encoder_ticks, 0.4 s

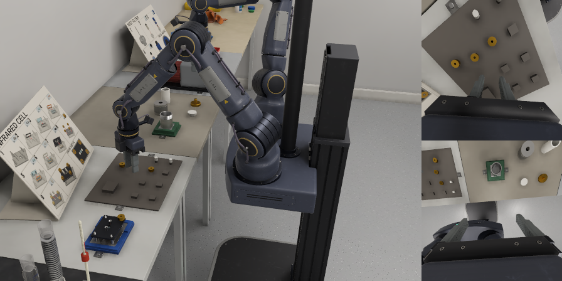R joints -26 -1 -1 105 -18 85 28, 329 -174 314, 0 0 -100, 0 -100 0, 110. L joints -25 43 -28 99 -2 43 58, 481 175 59, 0 0 -100, -80 61 0, 33. Torso joints 481. Base. Camera -25 1389 900, 17 -85 -50, -98 -20 1
1753,2033,2040,3242,1841,3020,2368,110,1758,2538,1726,3177,2025,2534,2707,33,481,0,0,2048

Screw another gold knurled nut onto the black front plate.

1753,2033,2039,3242,1841,3020,2367,110,1636,2632,1625,3132,2189,2551,3152,33,481,0,0,2048
